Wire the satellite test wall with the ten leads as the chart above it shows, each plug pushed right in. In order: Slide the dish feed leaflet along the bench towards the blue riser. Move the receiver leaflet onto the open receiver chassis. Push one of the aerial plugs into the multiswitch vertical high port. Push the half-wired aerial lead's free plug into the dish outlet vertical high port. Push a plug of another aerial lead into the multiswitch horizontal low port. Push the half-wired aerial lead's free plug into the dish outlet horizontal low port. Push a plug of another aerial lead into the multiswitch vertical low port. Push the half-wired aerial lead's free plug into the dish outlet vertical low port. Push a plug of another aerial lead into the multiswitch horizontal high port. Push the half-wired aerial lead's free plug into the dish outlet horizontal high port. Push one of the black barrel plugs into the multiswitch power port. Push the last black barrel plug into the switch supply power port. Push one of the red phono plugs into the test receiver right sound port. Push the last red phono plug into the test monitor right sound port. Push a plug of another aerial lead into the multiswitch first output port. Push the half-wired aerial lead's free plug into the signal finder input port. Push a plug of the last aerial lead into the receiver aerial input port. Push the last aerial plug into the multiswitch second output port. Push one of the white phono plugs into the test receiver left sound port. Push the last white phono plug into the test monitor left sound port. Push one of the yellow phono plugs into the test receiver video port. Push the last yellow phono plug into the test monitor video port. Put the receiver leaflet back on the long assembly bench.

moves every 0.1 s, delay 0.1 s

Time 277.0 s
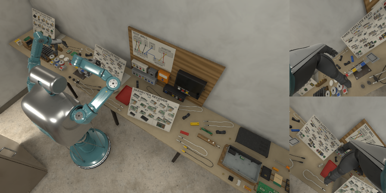C557 R402748470500600500552500586096t515488623i521606624m504606625e451724417 L318756534500600500448500414096t515512623i521394624m504394625e264765500

hold
R500498500 L500498500
R500494499e499494498 L500494499e499494499
R499489499e499487496 L500488499e498487497
R499483499e498482495 L499483499e498482496
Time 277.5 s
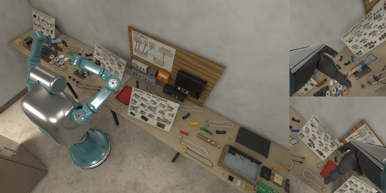C557 R402746469500600500552500586096t515488623i521606624m504606625e451723417 L318755534500600500448500414096t515512623i521394624m504394625e264764500

R499479499e497479495 L499479499e499479497
R500476500e497477495 L500475500e502477498
R501474500e497476494 L500474500e502475498
R500477500e498477495 L500477500e500477497
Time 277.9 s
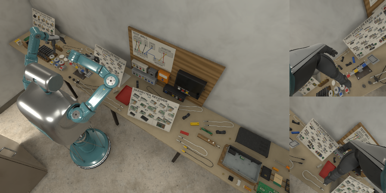C557 R402736469500600500552500586096t515488623i521606624m504606625e450714415 L318744533500600500448500415096t515512623i521394624m504394625e264755499

R500478500e498478495 L500478500e499478497
R500480500e498479496 L500480500e499480497
R500480500e498479496 L500480500e499480497
R500479500e498479496 L500479500e500479497
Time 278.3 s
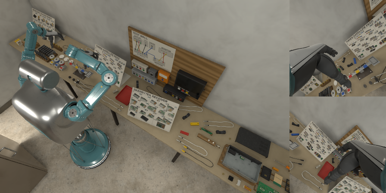C557 R402727469500600500552500586096t515488623i521606624m504606625e449704413 L318735533500600500448500414096t515512623i521394624m504394625e264745498

R500478500e498479496 L500479500e500478498
R500482500e499481497 L501482501e499481497
R500480501e499479497 L501480501e500480498
R501478501e498478497 L500478500e500478498
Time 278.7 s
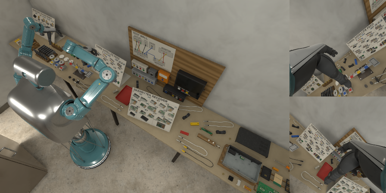C557 R402718469500600500552500586096t515488623i521606624m504606625e448695411 L318726534500600500448500414096t515512623i521394624m504394625e264736497

R500480500e499479497 L500480500e499480498
R500480500e499480497 L500480500e500480498
R500480500e499479497 L500480500e500480498
R500480500e499479497 L500480500e500480498
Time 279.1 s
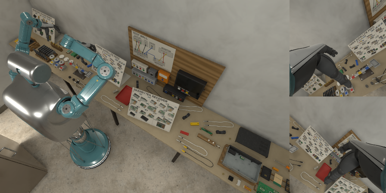C557 R402708469500600500552500586096t515488623i521606624m504606625e447683410 L318716534500600500448500414096t515512623i521394624m504394625e264724496

R500480500e499480498 L500481500e500480498
R501480501e499480498 L500480501e500480498
R501481501e499479498 L500480501e500480499
R500483500e500481498 L501483500e499482498
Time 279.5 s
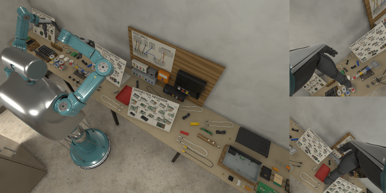C557 R402700469500600500552500586096t515488623i521606624m504606625e447677409 L318709534500600500448500415096t515512623i521394624m504394625e264718495

R500488500e501484499 L501488500e498485497
R500493500e501490499 L500493500
hold
hold
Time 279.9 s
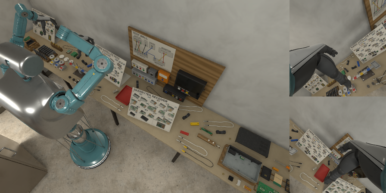C557 R402696469500600500552500586096t515488623i521606624m504606625e447670408 L318704534500600500448500414096t515512623i521394624m504394625e264711494

R500499501
hold
hold
R502508498500499501500t500505501i500495501m500495500e505500494 L504507499t500496501i500505501m500505500e495501498
R504520497501497501500t500510501i500490501m500489500e511503489 L510517498t500490501i500510501m500511500e490502496
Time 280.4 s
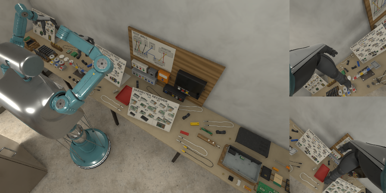C557 R402696470500600500552500586096t515488623i521606624m504606625e447670409 L318704534500600500448500414096t515512623i521394624m504394625e264711494

R507535495501495502500t500511501i500488501m500488500e518515487 L518531495499501501500t500489501i500512501m500512500e487504494
R510548493501493503500t500513500i500488500m500488500 L526543492t500487500i500512500m500512500e491512494
R512557493501491504500t500512500i500489500m500488500 L530550492499501500500t500488500i500511500m500512500
R512561493502491504500t500512500i500489500m500488500e526545481 L532553491499502500500t500488500i500511500m500512500
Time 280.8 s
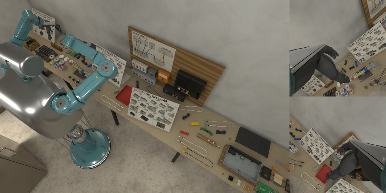C557 R405710468497600501546500589078t515500624i521592626m504594625e454676403 L325717532499600499448499415078t515500624i521408626m504407625e260714492

R513563492501491504500t500513500i500489500m500488500e524550478 L532555491t500487500i500511500m500512500
R512562491501491504500t500512500i500489500m500488500e520546474 L532555491499501500500t500488500i500511500m500512500e505514498
R512562491501491504500t500510500i500490500m500490500e516540471 L532554491499502500500t500490500i500510500m500510500e514527496
R512562491501491505500t500506499i500495499m500497499 L531554491t500498500i500505500m500505500e522536494
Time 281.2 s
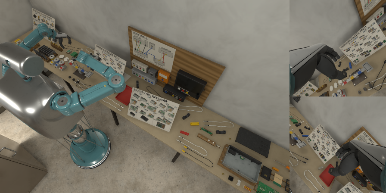C557 R410736464491600502533501594048t515516624i521578626m504579625e464696394 L339740528498600498446497416048t515485624i521422626m504422625e263723491

R512563492501491505500t500499500i500498500m500498500 L532555491499501501500t500498500i500503500m500503500e523536492
R512562492501491504500t500501500i500499500m500498500 L531553491t500500499i500502500m500501500
R513562492501491504500t501510499i500492499m500496500 L528548492500501500500t500492499i500507499m500503499
R512562492500491504500t500501500i500499500m500498500 L523540493500502500500t499500500i500501500m500501500
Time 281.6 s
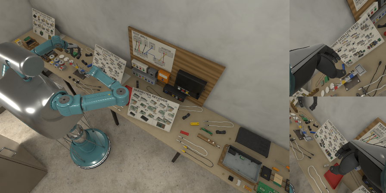C557 R415764461484599502520501598039t515519624i521573625m504573625e468711382 L353764524497600496444495417038t515481624i521428626m504428625e273737488

R511559492500492504500t500506499i500496499m500497499 L515527495t500494499i500504499m500503499
R511553493500492504500t499496500i500503500m500501500 L508514498t500501500i500497500m500499500
R509540494501494503500i500502500 L503505499
R505526496501497502500t500497501i500503501 Lt500502501
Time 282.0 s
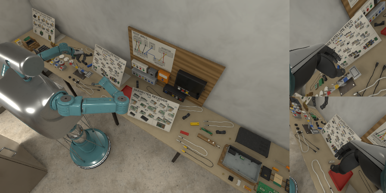C557 R419789457478598499506503600030t515525624i521569625m504570625e467721375 L360776522497600496443495418031t515476624i521431625m504430625e278743486

R502513498500499501500
hold
hold
hold
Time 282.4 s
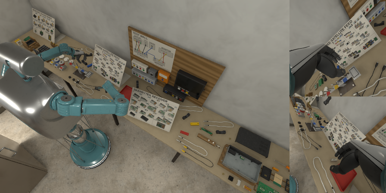C557 R421796456476597499503502600035t515522625i521572626m504572625e467724374 L360776522497600496443495418035t515478624i521429625m504428625e278743486

L500500500
B501500500
B507497499
B519491497
B533485496
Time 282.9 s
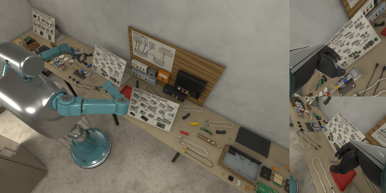C557 R422795457477597499504502600035t515522625i521572626m504572625e468724374 L362776523497600497443496418035t515478624i521429625m504428625e279743487

B543480494
B550477493
B552476493
B549477494
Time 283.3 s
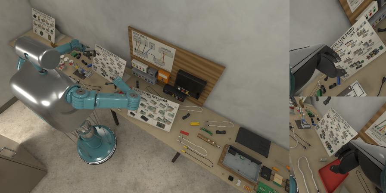C557 R442796468476597499506502600035t515522625i521572626m504572625e484724383 L383777535497600497441495419035t515478624i521429625m504428625e297743499

B543480494
B534484495
B521490497
B508496499
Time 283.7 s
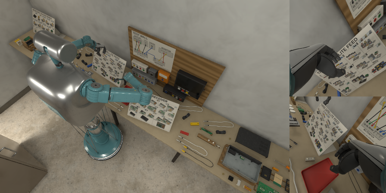C557 R461796478476597499507502600035t515522625i521572626m504572625e502724392 L403777546497600496440495420035t515478624i521429625m504428625e318743512

hold
hold
hold
hold
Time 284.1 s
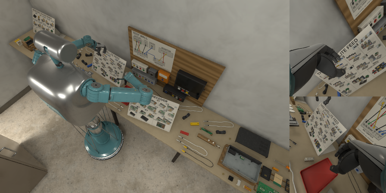C557 R460796477477597500507502600035t515522625i521572626m504572625e504724393 L402776545497600497440496420035t515478624i521429625m504428625e320743513

hold
hold
hold
L505501507498500501500
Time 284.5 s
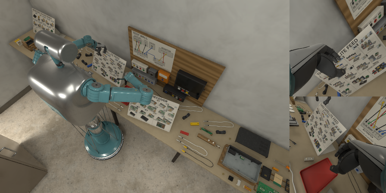C557 R461796478476597500507502600035t515522625i521572626m504572625e504724393 L403776545497600497440495420035t515478624i521429625m504428625e320743513

L512503515496500503500
L521505527494500505500
L527507536492500506500
L528506536492500506500
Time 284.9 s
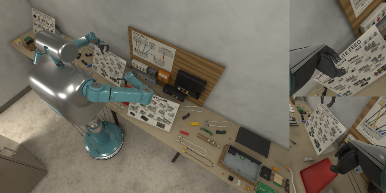C557 R461796478477597500507502600035t515522625i521572626m504572625e504724393 L411779556490599487440484421035t515478624i521429625m504428625e334740516

L526505532493500506500
L522505528494500505500
L517504522495499504500
L512502515497499502500
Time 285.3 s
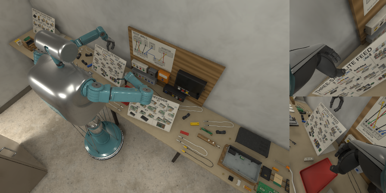C557 R461796478477597500507502600035t515522625i521572626m504572625e504724393 L419781567483596477442472423035t515478624i521429625m504428625e351732517

L506501507
hold
hold
hold
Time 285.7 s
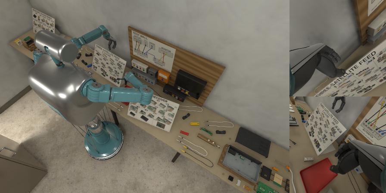C557 R461796478476597500507502600035t515522625i521572626m504572625e504724393 L421781569482595476443470424035t515478624i521429625m504428625e360727516

L498508499500500501500
L496516497t500497500i500502500m500502500
L494521494t500496499i500501500m500500501
L492522492t501488498i500506499m500503500
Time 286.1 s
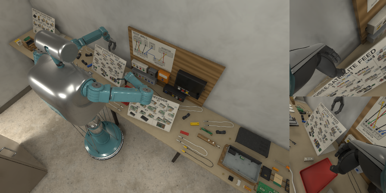C557 R461796478476597500507502600035t515522625i521572626m504572625e504724393 L420785568481595476443469424033t515477624i521429625m504429625e360729516

L491523490t500496500i500503500m500504500
L492522490t500498501i500503501m500505500
L494519492t499504501i500502501m500505500
L496515493t500498500i500501500m500501500
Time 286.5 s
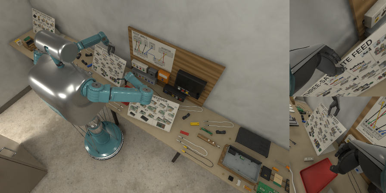C557 R461796478476597500507502600035t515522625i521572626m504572625e504724393 L417795564481595476443470424024t515471624i521433626m504433625e354736514

L497508496t501489497i500507498m500503499
Lt500497499i500503499m500501499
Lt500494498i500506499m500503499
Lt501490497i500507498m500504499
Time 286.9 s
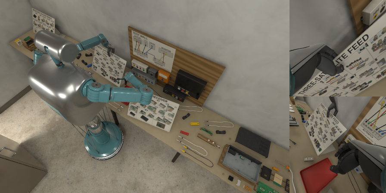C557 R461796478476597500507502600035t515522625i521572626m504572625e504724393 L416798563482595476443470424016t516468623i521438624m504436624e352739514

Lt502479493i499513496m500507498
Lt503473488i499516493m500509497
hold
Lt502479490i499517493m500507498
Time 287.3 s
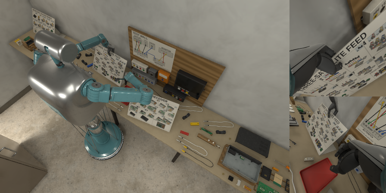C557 R461796478476597500507502600035t515522625i521572626m504572625e504724393 L416798563482595476443469424000t516456620i520444623m504443622e352739514

hold
Lt503479490i501519492m500507498
Lt505477488i503520491m501508497
Lt505476488
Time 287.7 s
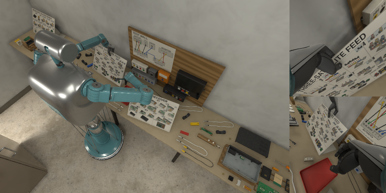C557 R461796478476597500507502600035t515522625i521572626m504572625e504724393 L416798563482595476443470424000t515457621i517445623m504444623e352739514

hold
L499501501
L498501502
L495501505
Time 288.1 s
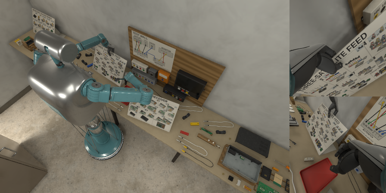C557 R461796478476597500507502600035t515522625i521572626m504572625e504724393 L415797563482595476443470424000t517457621i522446624m505445623e352738514

L491501508
L489501510
L489501510
L490501509
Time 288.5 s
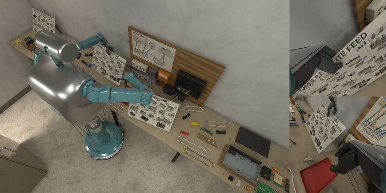C557 R461796478476597500507502600035t515522625i521572626m504572625e504724393 L412797567482595476443470424000t517457621i522446624m505445623e351738515

L491501508
L493501506
L495501505
hold
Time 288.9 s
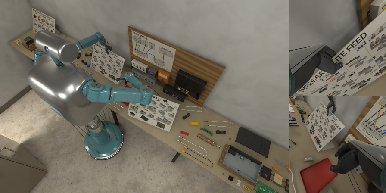C557 R461796478476597500507502600035t515522625i521572626m504572625e504724393 L409797569482595476443469424000t517457621i522446624m505445623e350737515

hold
hold
R499494508499503498500 L498501498
R498486517499506495500 L497501497
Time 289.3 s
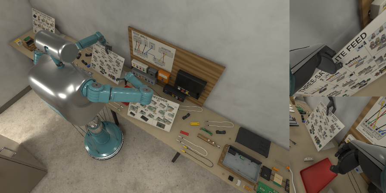C557 R461795479477597500509503600035t515522625i521572626m504572625e503724394 L408797569482595476443470423000t517457621i522445624m505445623e349737515

R496475530497509492500 L496501495
R495466539496512489500 L495501493t501482492i498515493m500506497
R495464540495513488500 L496501494t500494498i499505498m500502499
R496469535495512490500 L498501496t500501500i500499500m500499500
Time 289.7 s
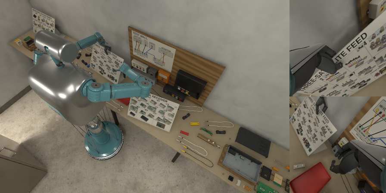C557 R460782493491600497526505597035t515522625i521572626m504572625e500721412 L407797567482595476443470423000t517457622i522445624m505444624e345739515

R497479524497508494500 Li500499500m500499500
R499489512499504496500 Lt500502500i500499500m500498500
R500496504 Lt500502500i500498500m500498500
Lt500508501i500494500m500494500
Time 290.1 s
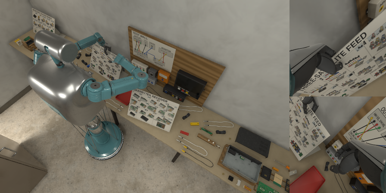C557 R459776500497600494534506594035t515522625i521572626m504572625e496718421 L406798567481595476443469424002t517459622i522443624m505442624e345739515

L501497502t499514502i500486501m500489501
L503493504t499514502i499488501
L506486508t499510502i499493501m499493501
L508480512t499506501
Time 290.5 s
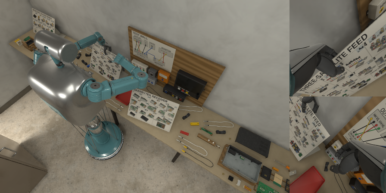C557 R459776500497600495534506594035t515522625i521572626m504572625e496718421 L407796568481595476443469424027t516472623i522430625m505432625e346739515

L508476512
L505475509
L497476496500499500500e489493507
L486479482
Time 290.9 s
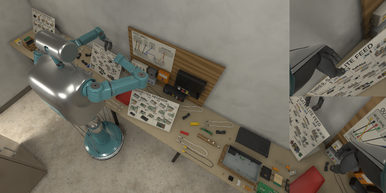C557 R459776500497600495533506594035t515522625i521572626m504572625e496718421 L410786572482595476443469424032t515476624i521430626m504430625e351732517

L475485468500500500500
L471490460500502498500
L472504457500505495500
L475520458500509492500
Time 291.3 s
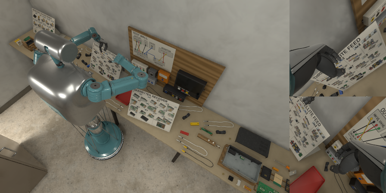C557 R459776500497600495533506594035t515522625i521572626m504572625e496718421 L400780558484596477441472424032t515476624i521430626m504430625e333737518

L478536459500513488500
L481546460500515484500
L483548462499516483500
L484545465498516484500
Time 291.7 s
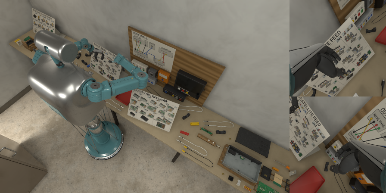C557 R459776500497600495533506594035t515522625i521572626m504572625e496718421 L391798538500598480421488440032t515476624i521430626m504430625e305747505

L488534474498512488500
L492523483499508492500
L496512492
L498504498500501499500
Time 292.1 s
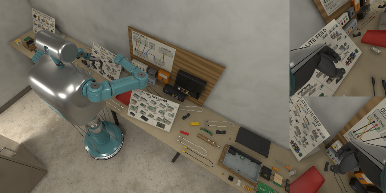C557 R459776500497600495533506594035t515522625i521572626m504572625e496718421 L388809530510597478413498451032t515476624i521430626m504430625e298749499

L500500500
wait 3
B499498500
B498491500
B497481500
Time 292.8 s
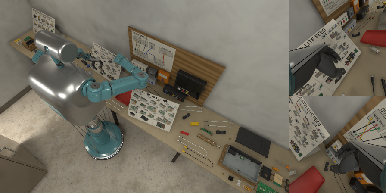C557 R459776500497600494533506594035t515522625i521572626m504572625e496718421 L388809530510597478413498451032t515476624i521430626m504430625e298749499

L502499498500500500500 B496471500
B495462500
B494455500
B492448500
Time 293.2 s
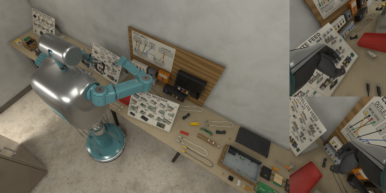C557 R468776492498600494533506594035t515522625i521572626m504572625e505718413 L397809522511597478413498451032t515476624i521430626m504430625e307749491

B491442500
B491438501
B491436501
B491435500
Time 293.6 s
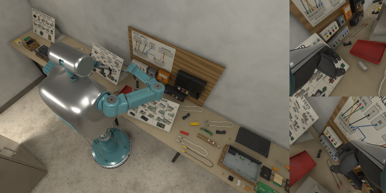C557 R490776472497600495533506594035t515522625i521572626m504572625e530718391 L419809502511597478413498451032t515476624i521430626m504430625e331749468

B491436500
B491438500
B491441500
B492445500
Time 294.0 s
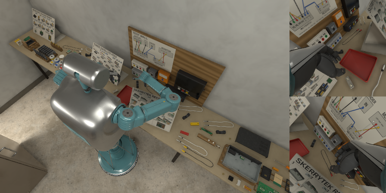C557 R509776455497600495533506594035t515522625i521572626m504572625e547718376 L438809485510597478413498451032t515476624i521430626m504430625e348749454

B493452500
B494459500
B495467500
B497476500
